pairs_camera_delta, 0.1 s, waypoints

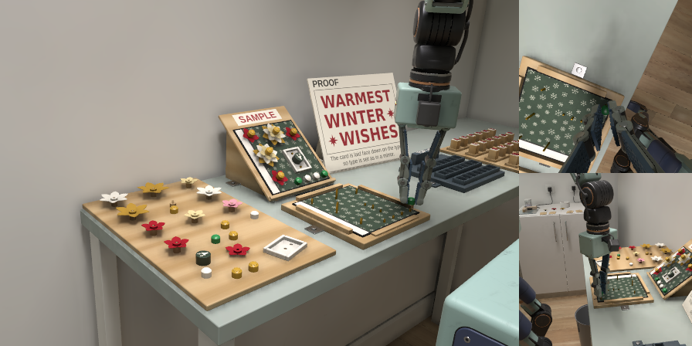R 266 32 866, -4 94 33, 98 11 -18, 12. Base. Camera 363, 4 -94 -34

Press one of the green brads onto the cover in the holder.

position x=+0 y=+7 z=+2 rotation rx=+0.3 ry=-0.1 rz=-0.2 grip=-12 | base forward=+0 left=+0 turn_left=+0.0
